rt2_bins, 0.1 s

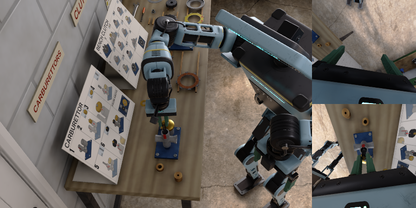R 523 -167 187, 0 0 -100, 82 -57 0, 13. L 415 271 334, 0 0 -100, 0 100 0, 110. Base. Camera 877 548 1286, -27 -57 -77, -83 54 -11

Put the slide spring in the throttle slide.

0 128 128 126 128 128 128 255 128 128 128 128 128 128 0 128 128 128
